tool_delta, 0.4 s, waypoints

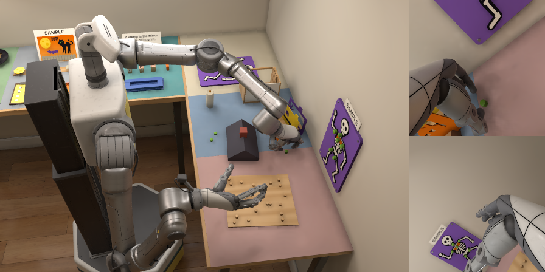R 124 938 667, 68 -3 73, 73 0 -68, 104, tips 9 -10 133, 25 112 135, 7 113 135, -11 113 131. L 335 1212 1004, 4 99 13, -97 7 -23, 20, tips 16 -25 122, 17 -76 123, 6 -47 80, -11 -43 71. Base. Camera 1233, 0 75 66, 100 0 0

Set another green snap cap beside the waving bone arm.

R500500500500500500500 L502501516500500500491t501494500i501506500m500500500r500500499 B500500500
